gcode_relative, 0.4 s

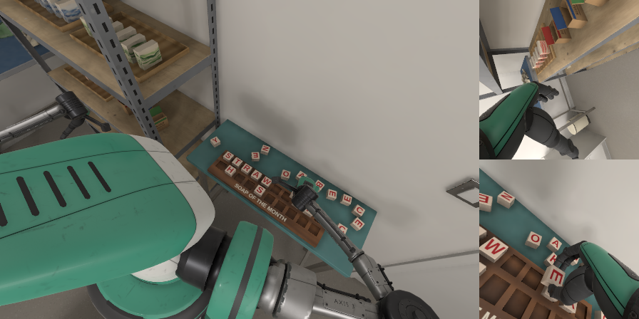R 390 -320 81, 1 0 -100, 98 -21 1, 31, tips 15 23 124, 24 69 125, 6 69 126, -10 42 56, -22 42 51. L 266 546 220, -43 57 -70, -90 -35 27, 96, tips 15 12 123, 21 -106 124, 4 -106 125, -13 -107 122, -28 -104 102. Base. Camera -17 -186 879, 50 14 -85, 35 -94 5

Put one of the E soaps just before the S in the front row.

T1 G91 G1 X-2.5 Y59.0 Z0.6 A-0.4 B0.2 C26.1 S16.8
